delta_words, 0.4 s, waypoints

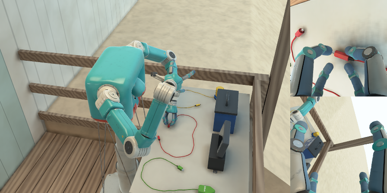R 114 754 1158, 33 23 91, 89 -39 -23, 126, tips 0 -73 123, 72 0 123, 0 72 123, -72 0 123. L 98 1369 1530, -18 85 -49, -43 38 82, 34, tips 0 24 123, 24 0 123, 0 -23 123, -24 0 123. Base. Camera 1395, -3 60 80, 100 4 0

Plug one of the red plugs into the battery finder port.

R right 0 L left 2 down 8 near 3 open 1t500500500i500500500m500499500r500500500 B500500500
